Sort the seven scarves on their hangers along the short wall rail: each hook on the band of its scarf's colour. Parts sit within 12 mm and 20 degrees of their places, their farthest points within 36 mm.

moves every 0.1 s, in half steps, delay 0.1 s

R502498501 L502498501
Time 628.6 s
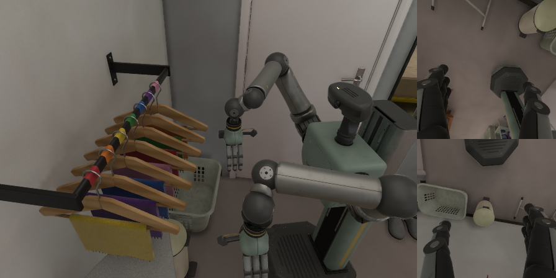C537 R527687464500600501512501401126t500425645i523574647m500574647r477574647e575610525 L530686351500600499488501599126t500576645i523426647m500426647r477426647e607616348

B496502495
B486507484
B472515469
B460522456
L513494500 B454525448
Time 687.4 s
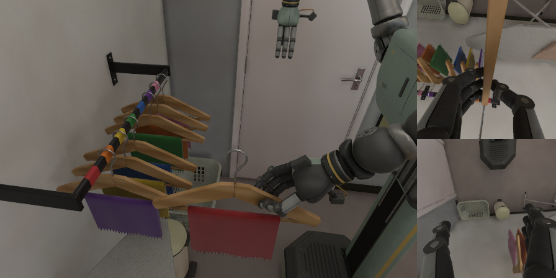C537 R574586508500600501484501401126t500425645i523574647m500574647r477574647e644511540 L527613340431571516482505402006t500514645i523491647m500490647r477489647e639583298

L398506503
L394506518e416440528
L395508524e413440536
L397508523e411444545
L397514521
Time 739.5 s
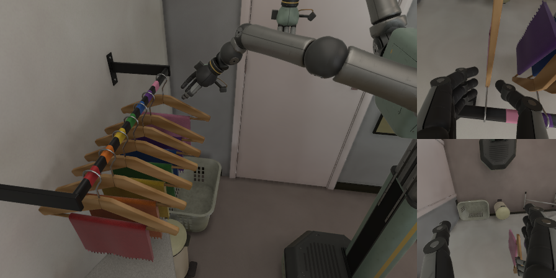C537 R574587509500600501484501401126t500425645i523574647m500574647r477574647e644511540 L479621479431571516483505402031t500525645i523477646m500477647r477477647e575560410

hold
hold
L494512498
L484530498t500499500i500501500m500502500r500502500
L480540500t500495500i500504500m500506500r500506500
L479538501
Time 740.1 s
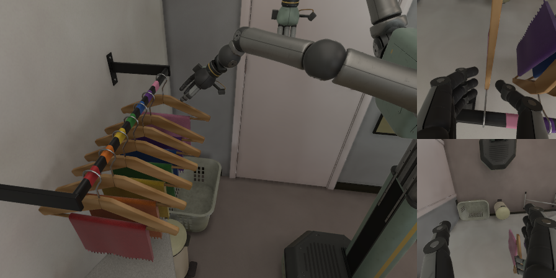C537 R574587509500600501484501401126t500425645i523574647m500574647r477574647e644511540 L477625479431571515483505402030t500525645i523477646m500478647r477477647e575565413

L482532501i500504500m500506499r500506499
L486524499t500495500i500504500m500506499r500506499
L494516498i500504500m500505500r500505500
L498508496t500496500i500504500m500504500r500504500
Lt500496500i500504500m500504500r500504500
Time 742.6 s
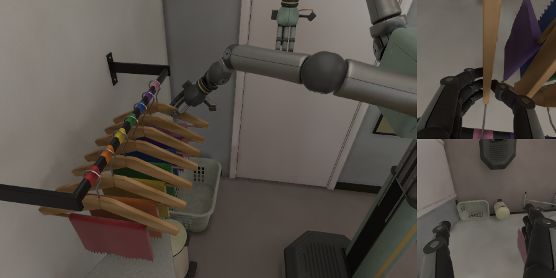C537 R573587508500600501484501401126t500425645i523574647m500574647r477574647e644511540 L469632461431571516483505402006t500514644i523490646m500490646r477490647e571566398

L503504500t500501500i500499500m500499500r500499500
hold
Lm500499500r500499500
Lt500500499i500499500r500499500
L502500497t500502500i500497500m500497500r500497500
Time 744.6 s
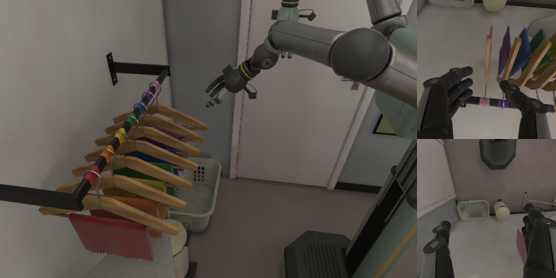C537 R574587508500600501484501401126t500425645i523574647m500574647r477574647e644511540 L509613455431570516482505402054t500536645i523465646m500465647r477464647e577545374

L564492490
L546494493e507484501
L525496497
hold
L504500498
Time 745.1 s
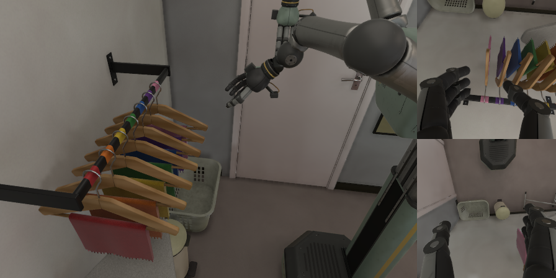C537 R574587508500600501484501401126t500425645i523574647m500574647r477574647e644511540 L521612453431571516483505402059t500539645i523463646m500463647r477463647e579542373

hold
hold
hold
hold
L503498500499500502500
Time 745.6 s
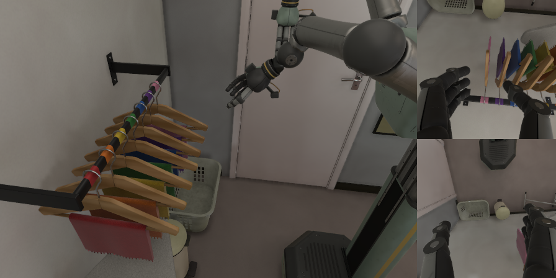C537 R574587508500600501484501401126t500425645i523574647m500574647r477574647e644511540 L521612453431571516483505402059t500539645i523463646m500463647r477463647e579542372

hold
hold
hold
hold
hold
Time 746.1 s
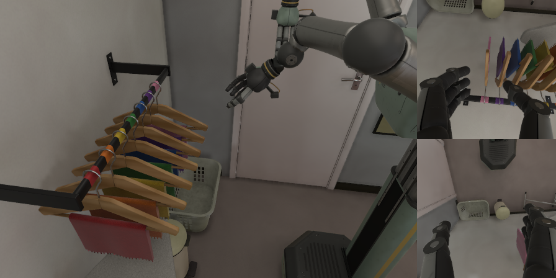C537 R573587509500600501484501401126t500425645i523574647m500574647r477574647e644511540 L521612453431571515483505402059t500539645i523463646m500463647r477462647e579542373

hold
hold
hold
hold
hold
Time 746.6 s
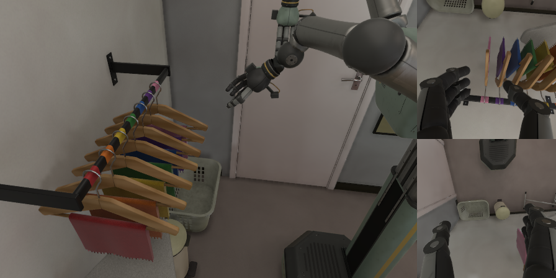C537 R574587509500600501484501401126t500425645i523574647m500574647r477574647e644511540 L521612454431571516483505402059t500539645i523463646m500463647r477462647e579542373

done
